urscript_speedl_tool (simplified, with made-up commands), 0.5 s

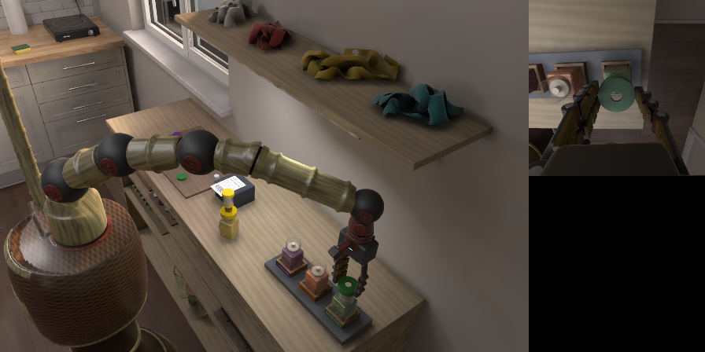R 255 944 781, 0 100 1, 60 1 -80, 55. Base. Camera 1112, 1 60 80, 100 -2 0

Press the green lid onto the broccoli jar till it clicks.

speedl(in_tool([0.001, 0.000, 0.025, 0.00, 0.00, 0.00]), a=5)
rq_move(178)
set_base([0.000, 0.000, 0.000])
